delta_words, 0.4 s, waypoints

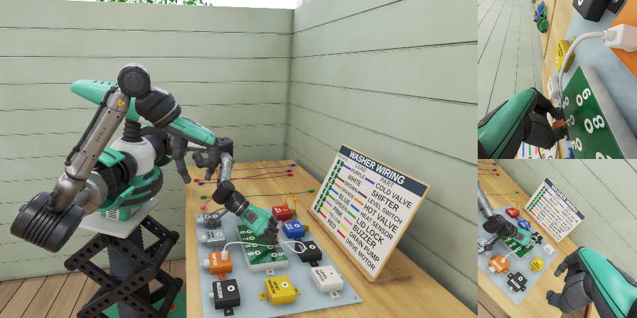R -86 215 533, -1 100 0, 92 1 39, 16, tips 15 25 124, 15 68 126, 7 43 74, -10 40 66, -21 39 60. L 108 531 763, 62 73 28, -45 4 89, 2, tips 14 -34 124, 16 -59 126, 7 -44 64, -10 -43 57, -22 -41 52. Base. Camera 594, 0 32 95, 100 0 0

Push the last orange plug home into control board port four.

R right 0 open 1t500500500i500500500m500500500r500500500l501500500 L left 10 down 1 near 4 close 2t503485496i502515495m500499499r500500500l500499499
